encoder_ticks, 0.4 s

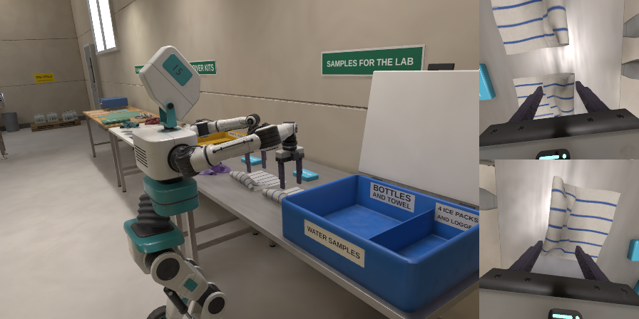R joints 110 38 -112 83 -73 83 -49, 534 -240 116, 1 0 -100, 100 -1 1, 85. L joints 90 13 -80 70 -94 99 -34, 540 52 120, 2 -1 -100, -100 1 -2, 85. Torso joints 300. Base. Camera -414 -1424 687, 48 83 -28, 85 -52 -7
3302,2485,772,2990,1212,2990,1489,85,3073,2194,1143,2845,976,3174,1666,85,300,0,0,2048

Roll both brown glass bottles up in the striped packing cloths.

3300,2441,785,3011,1222,2989,1555,85,3059,2323,1161,2930,981,3197,1616,85,298,0,0,2048
